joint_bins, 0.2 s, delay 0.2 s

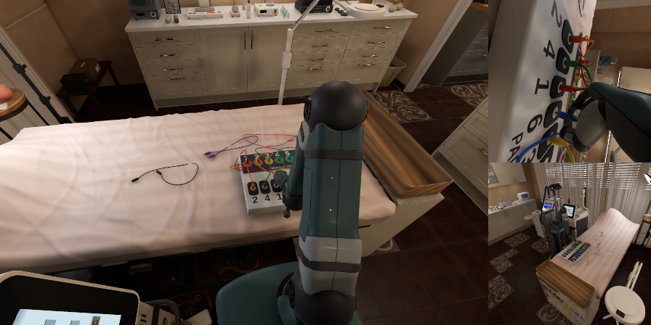R joints 15 38 142 -59 -63, 499 -146 77, 38 -66 -64, 87 50 0, 1, tips 17 36 106, 18 57 109, 7 46 62. Torso joints 620. Base. Head -12 49. Camera 16 156 798, 64 -14 -75, -21 -98 0

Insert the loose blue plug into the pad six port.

126 128 130 125 128 0 129 136 124 130 122 124 128 128 129 128 128 128 128 128 128
